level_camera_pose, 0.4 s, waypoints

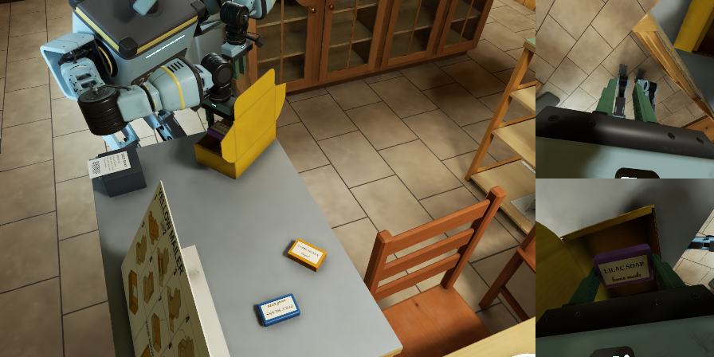R -143 834 1005, -1 100 0, -80 -1 59, 78. L -106 822 1299, 1 100 0, -57 1 -82, 27. Base. Camera 946, -1 72 69, 100 1 0
R464708501499600500420499559078 L473705575501600500443501418027 B500500500

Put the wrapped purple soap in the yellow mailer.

R482709524499600500415499553074
